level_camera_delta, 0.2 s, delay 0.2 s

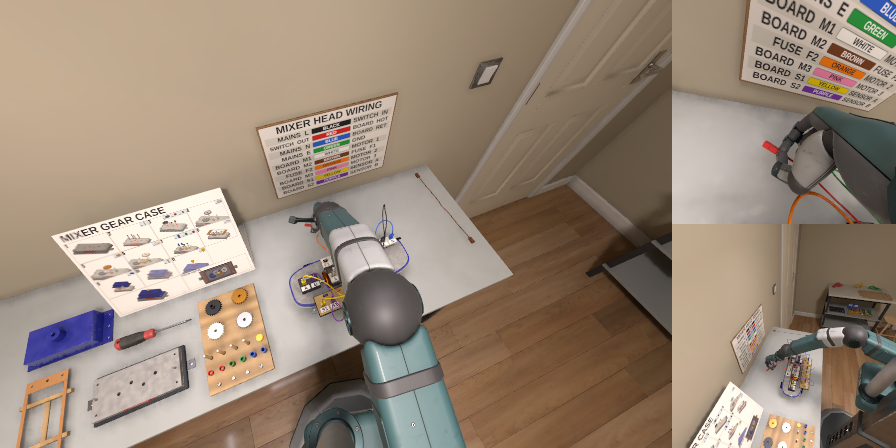R -74 765 465, -27 96 -9, 12 12 98, 0, tips 18 40 107, 19 52 109, 6 45 62. Base. Head 82 58. Camera 855, 0 85 53, 100 0 0

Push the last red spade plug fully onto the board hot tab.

R500497502500500500501t502515490i503486490m500500501 B500500500
